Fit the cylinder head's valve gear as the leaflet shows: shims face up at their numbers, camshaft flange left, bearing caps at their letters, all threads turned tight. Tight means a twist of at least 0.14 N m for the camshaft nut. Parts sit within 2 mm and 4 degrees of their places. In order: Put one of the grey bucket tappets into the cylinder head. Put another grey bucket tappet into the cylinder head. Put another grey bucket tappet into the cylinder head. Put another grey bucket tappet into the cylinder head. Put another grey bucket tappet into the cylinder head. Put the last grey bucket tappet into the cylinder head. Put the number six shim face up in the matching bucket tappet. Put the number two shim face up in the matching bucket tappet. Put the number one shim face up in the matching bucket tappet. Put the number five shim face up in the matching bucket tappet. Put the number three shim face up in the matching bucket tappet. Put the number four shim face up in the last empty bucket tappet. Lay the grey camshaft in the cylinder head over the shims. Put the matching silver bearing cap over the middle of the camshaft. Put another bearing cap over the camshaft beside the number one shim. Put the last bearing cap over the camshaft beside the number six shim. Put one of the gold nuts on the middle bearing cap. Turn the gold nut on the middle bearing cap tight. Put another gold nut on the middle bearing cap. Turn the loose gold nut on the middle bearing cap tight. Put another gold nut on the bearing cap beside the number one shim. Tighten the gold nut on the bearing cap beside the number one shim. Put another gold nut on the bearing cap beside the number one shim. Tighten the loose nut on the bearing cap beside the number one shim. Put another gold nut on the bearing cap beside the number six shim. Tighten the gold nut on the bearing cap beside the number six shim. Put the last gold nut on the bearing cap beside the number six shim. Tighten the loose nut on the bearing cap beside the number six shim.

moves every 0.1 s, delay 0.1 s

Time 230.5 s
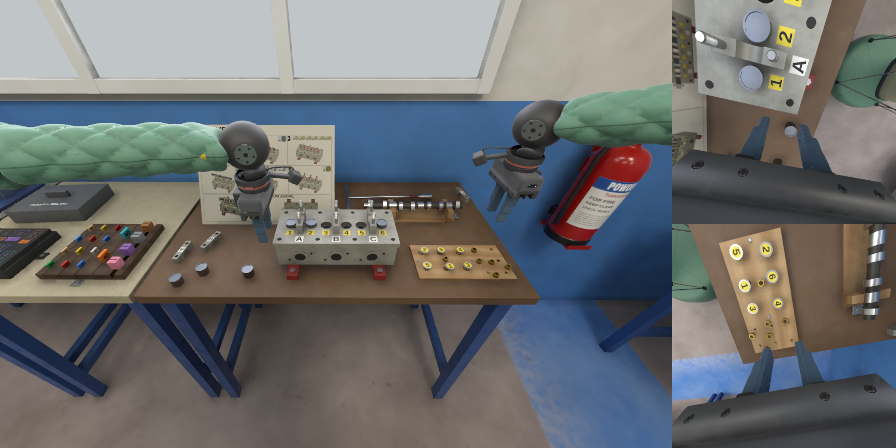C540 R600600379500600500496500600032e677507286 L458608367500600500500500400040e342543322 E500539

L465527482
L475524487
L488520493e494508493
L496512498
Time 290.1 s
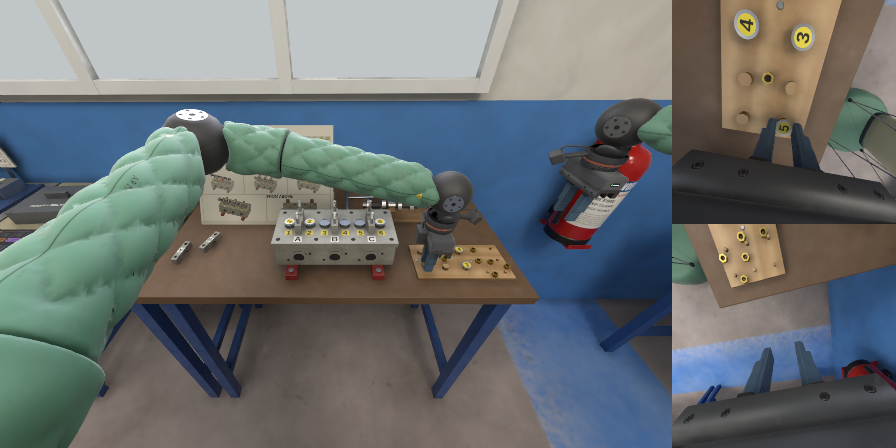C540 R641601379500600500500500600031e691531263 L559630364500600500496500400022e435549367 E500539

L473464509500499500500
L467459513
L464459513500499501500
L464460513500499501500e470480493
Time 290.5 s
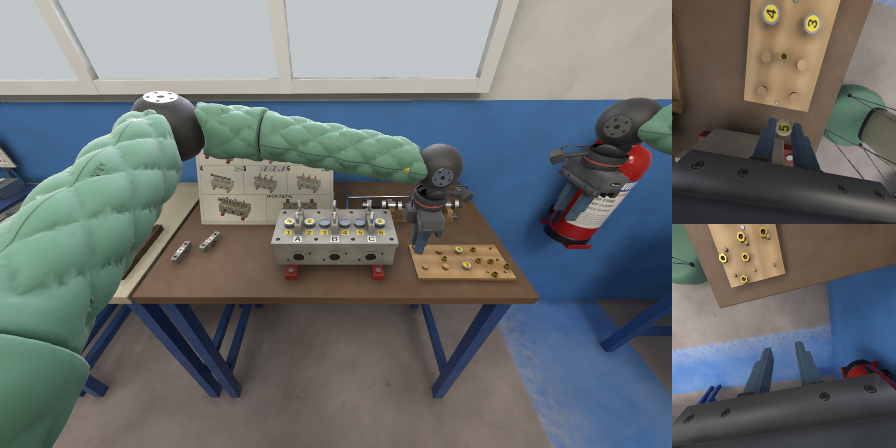C540 R641600379500600500500500600031e691531263 L550615368501600500497500400022e424541365 E500539

L465462512500499500500
L463462513500499500500
L461464515
L458475516500498500500
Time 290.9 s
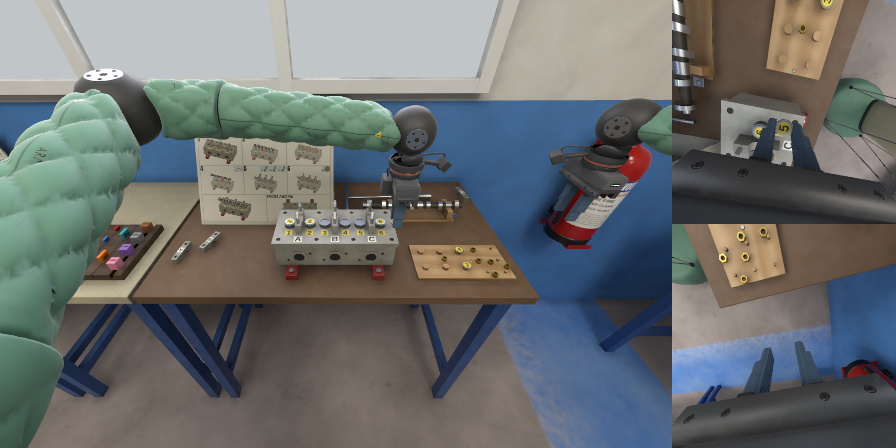C540 R641600379500600500500500600031e691532263 L535600373500600500498500400022e409533361 E500539

L458489516
L467507512
L479522507e490514499
L490527503e499514502
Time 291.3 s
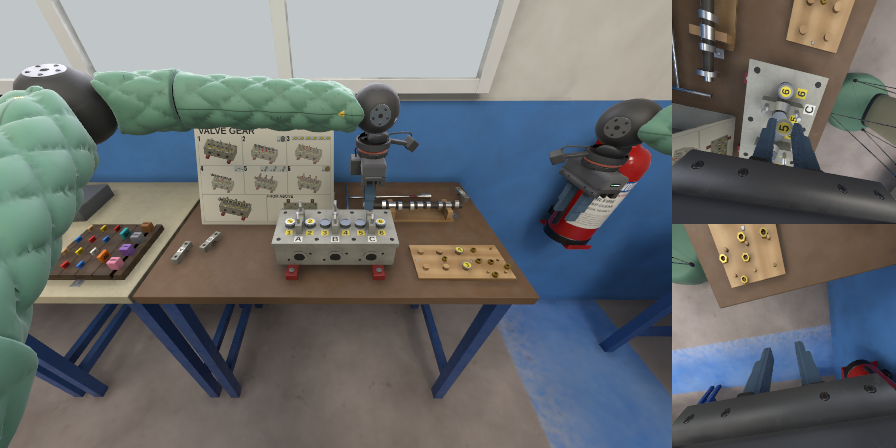C540 R641600379500600500500500600031e692532263 L520595380501600500500500400022e395532357 E500539

L497522501
L499512499
L499504498
hold
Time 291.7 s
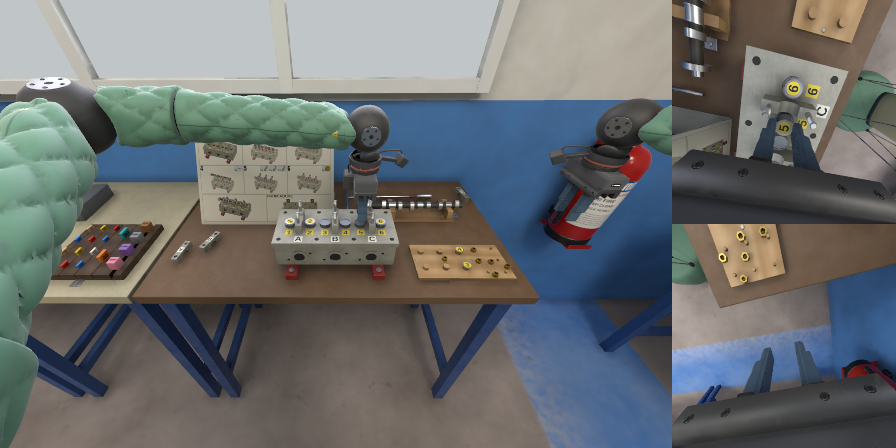C540 R641600379500600500500500600031e692532263 L517604381500600500500500400022e393536357 E500539

hold
L499499499
hold
hold
hold
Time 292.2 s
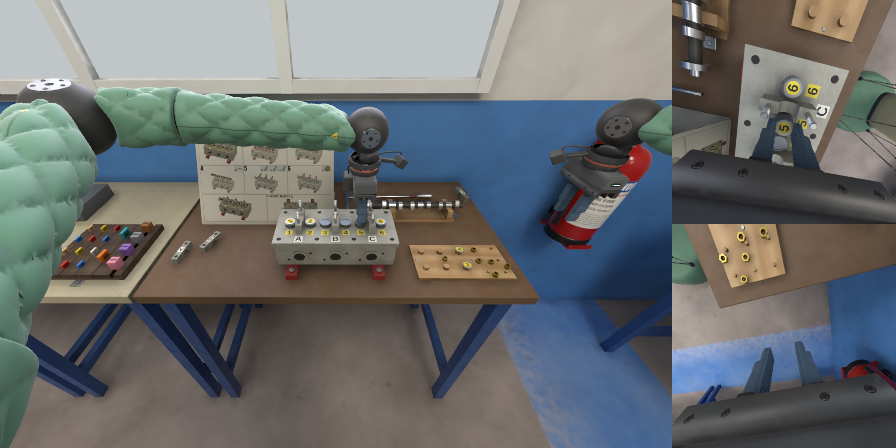C540 R641600379500600500500500600031e692532263 L517604381500600500500500400022e393536357 E500539

L499502499
L499506499
L499507499
L499505500
L499502499
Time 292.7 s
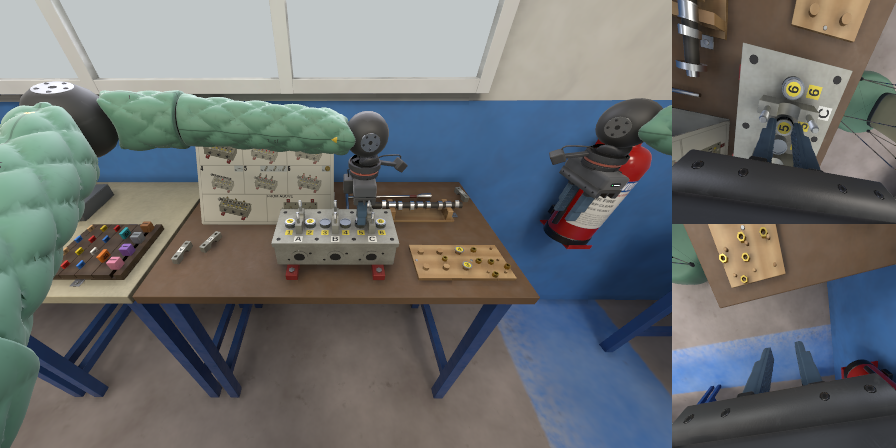C540 R641600379500600500500500600031e692532263 L517607381500600500500500400022e393537357 E500539

L499500499500499500510
L499499499500499500509
L499499499500500500500
hold
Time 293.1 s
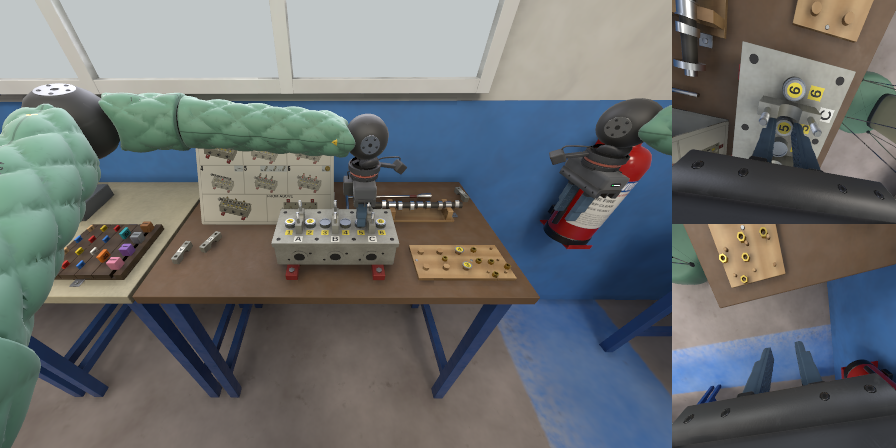C540 R641600379500600500500500600031e692532263 L517608381500600500501500400022e393538357 E500539

hold
hold
R499497506 L499487499
R499495515 L500474499
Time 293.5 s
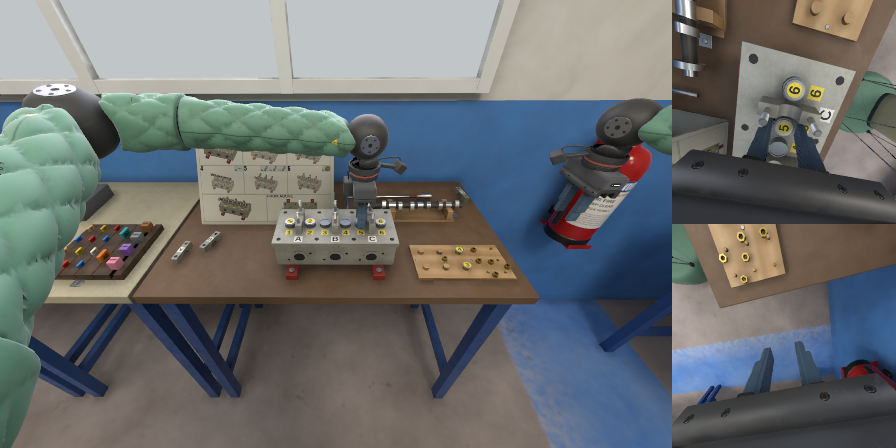C540 R641600379500600500500500600031e692532263 L517607381500600500500500400031e393538357 E500539

R499493527 L503465498
R499492535 L510464496
R499492536 L526477492
R499494531 L541495488e544496513
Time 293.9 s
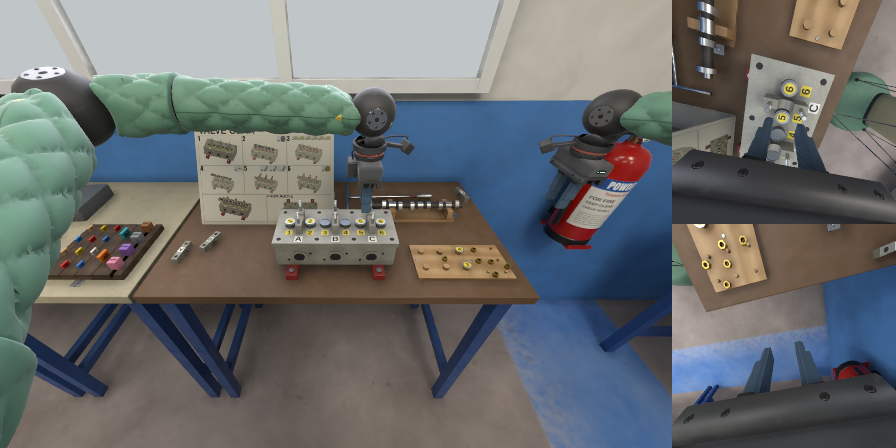C540 R641598391500600500500500600031e687524272 L520594380500600500500500400031e395532357 E500539

R500501520 L550509486
R500507509 L553516486
R500506501 L551521485
L550521485
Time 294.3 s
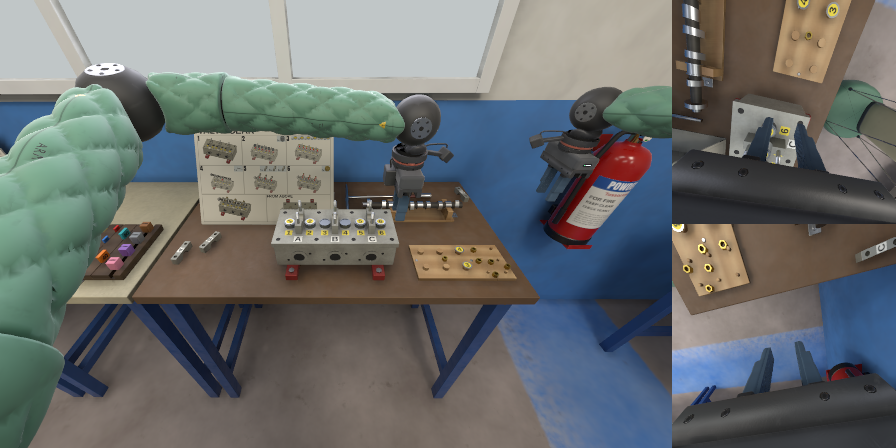C540 R641600399500600500500500600031e683519280 L541599375500600500500500400031e413532362 E500539

L550522484
R499498498 L549522486
L550522486e557515504
Re498503508 L552522485
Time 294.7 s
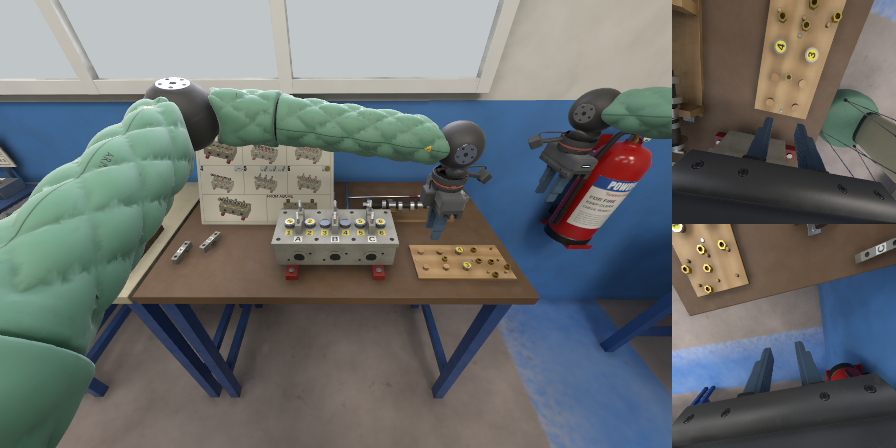C540 R641600399500600500500500600031e682519281 L563609369500600500500500400031e434537365 E500539

L549520486
L545521487
L532519491
L517517495
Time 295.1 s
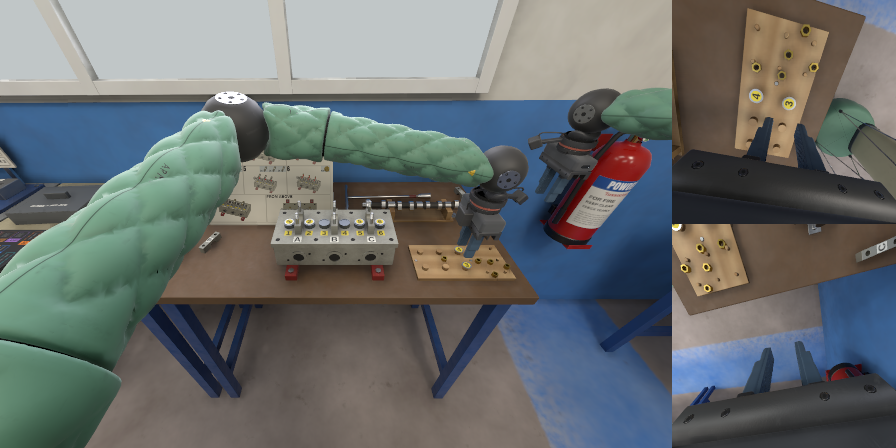C540 R640601399500600500500500600031e682520281 L582619364500600500500500400031e455542365 E500539

L505510498
L500504498
hold
hold
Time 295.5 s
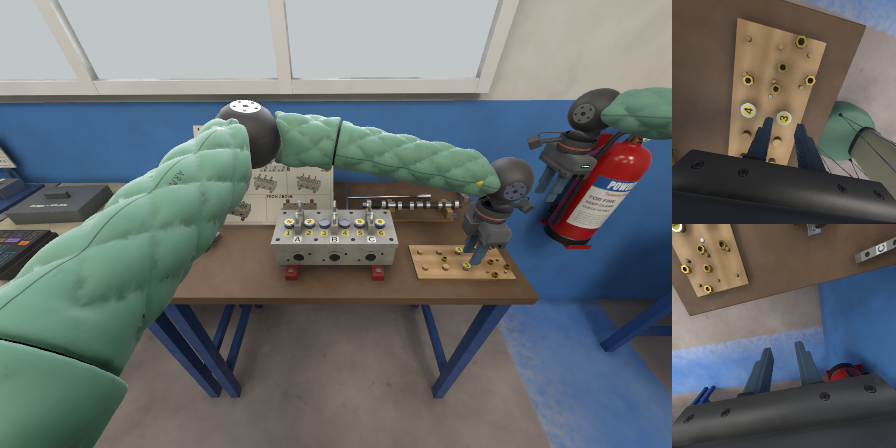C540 R640600399500600500500500600031e682520281 L585623364500600500500500400031e460546365 E500539

hold
hold
hold
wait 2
L499506500
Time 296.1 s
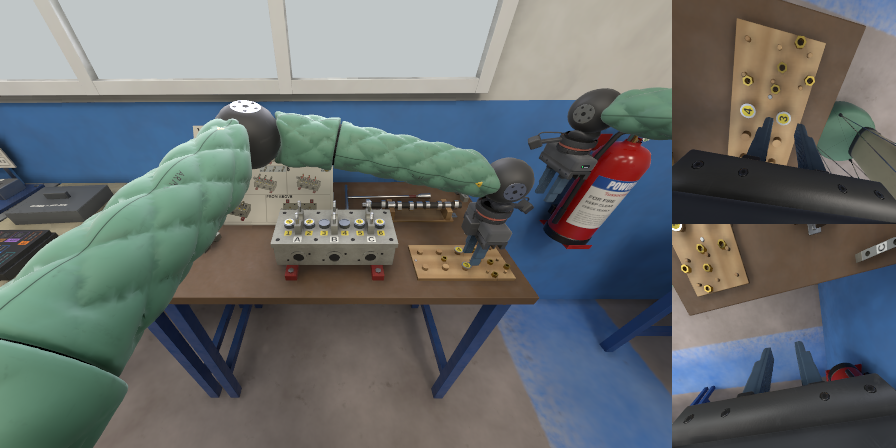C540 R640600399500600500500500600031e682520281 L585623364500600500500500400031e460546365 E500539

L499513500
L499517499
L499514499
L499508499
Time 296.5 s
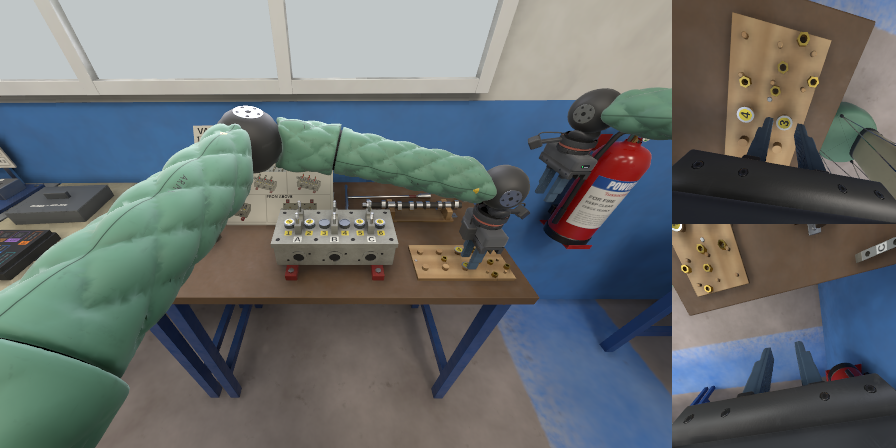C540 R640600399500600500500500600031e682520281 L585628364500600500500500400031e460548365 E500539

L499502499
hold
L499499499500500500469
hold
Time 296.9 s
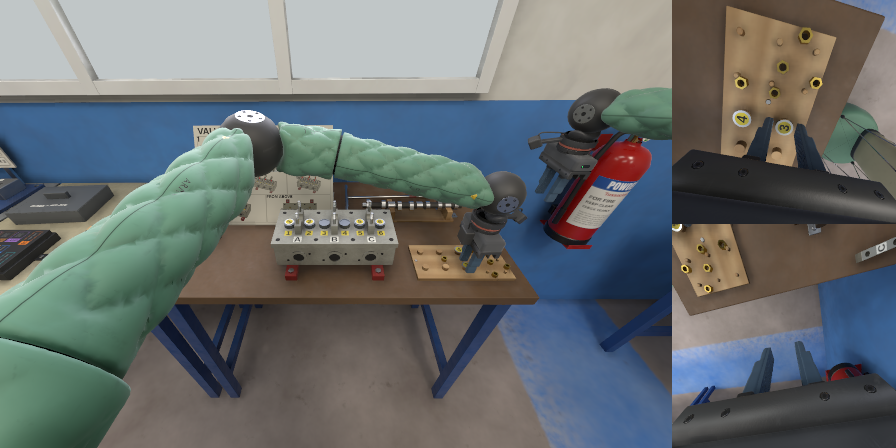C540 R640600399500600500500500600031e682520281 L585630364500600500500500400031e460550365 E500539

hold
hold
hold
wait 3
L496489499
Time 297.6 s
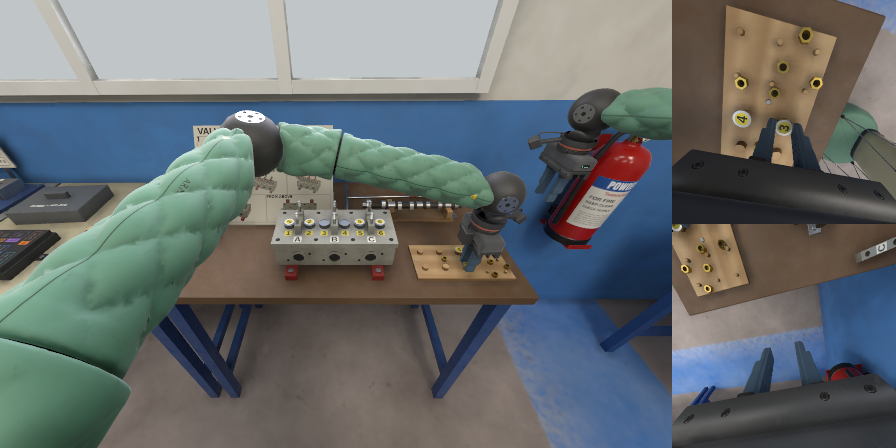C540 R640600399500600500500500600031e682520281 L585631364500600500500500400022e461550365 E500539

L490479500
L475472503
L461471506
L453470509
